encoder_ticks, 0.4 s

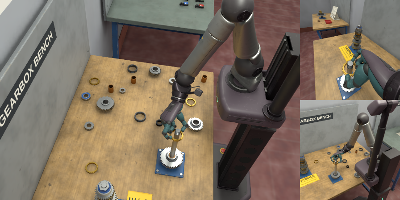R joints -35 29 -14 133 -74 -47 73, 310 277 233, -37 40 -84, 71 70 1, 32, tips 16 15 108, 15 79 110, 6 45 62, -10 43 56, -22 42 51. Torso joints 806. Base. Camera 389 967 1236, 4 -65 -76, -99 -14 6
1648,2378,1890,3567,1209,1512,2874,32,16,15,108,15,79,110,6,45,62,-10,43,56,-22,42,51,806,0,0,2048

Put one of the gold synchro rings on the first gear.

1661,2623,1912,3518,1386,1411,2660,17,16,20,108,16,74,108,6,45,62,-10,43,56,-21,41,51,805,0,0,2048
